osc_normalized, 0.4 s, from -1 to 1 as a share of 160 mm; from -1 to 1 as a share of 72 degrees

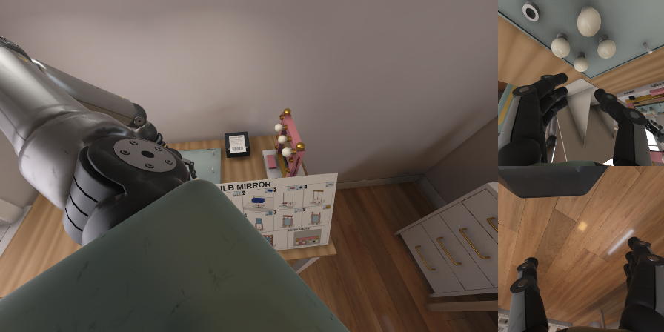R 92 -351 411, 0 -12 -99, 100 4 -1, 126, tips 0 -79 143, 23 77 145, 0 78 144, -23 78 145. L 190 533 881, 16 -53 -84, 98 17 7, 42, tips 0 31 145, 23 -29 147, 0 -29 147, -23 -29 147. Base. Head 49 53. Camera 100 58 1526, 40 45 -80, 75 -66 0

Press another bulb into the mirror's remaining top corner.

[-0.002, 0.000, 0.001, 0.000, 0.000, 0.000, -1.00, 0.000, 0.000, 0.000, 0.000, 0.000, 0.000, 0.000, 0.000, 0.000, 0.000, 0.000, 0.000, -0.190, 0.063, -0.156, 0.037, 0.085, 0.144, 0.34, 0.000, 0.000, 0.000, 0.000, 0.000, 0.000, 0.000, 0.000, 0.000, 0.000, 0.000, 0.000, 0.000, 0.000, 0.000, 0.000, 0.000]
